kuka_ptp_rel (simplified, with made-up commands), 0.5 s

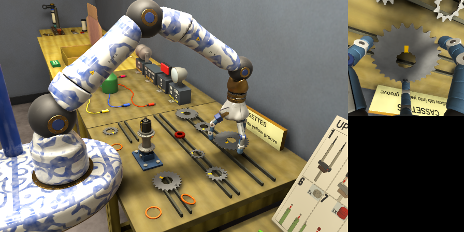R joints -6 45 -18 82 15 56 -93, 600 -47 77, 0 0 -100, 20 98 0, 118, tips 0 -67 147, 58 34 147, -58 33 148. Torso joints 580. Base. Camera 33 -703 603, 41 79 -46, 89 -46 2

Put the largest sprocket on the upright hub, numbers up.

PTP_REL {A1 -10.78, A2 -18.64, A3 -5.43, A4 20.43, A5 -2.62, A6 -1.84, A7 9.62}
GRIP(102.9)
